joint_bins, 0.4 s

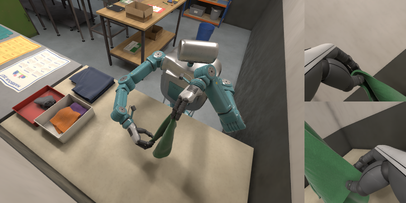R joints 91 18 -61 61 121 -53 19, 640 48 985, -46 81 -37, 87 50 0, 13, tips 15 34 123, 21 60 125, 4 64 125. L joints 116 22 -48 107 32 -103 52, 604 110 1222, 65 0 -76, -76 0 -65, 0, tips 18 -42 123, 21 -57 125, 4 -52 123. Torso joints 156. Base. Camera 917 165 1684, -55 -28 -79, -54 84 7

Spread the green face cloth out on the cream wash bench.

128 128 128 128 128 128 128 24 128 131 128 128 127 128 128 128 128 128 128 128 128 128 128 128 0 128 128 128 128 128 128 128 128 128 128 128 128 128
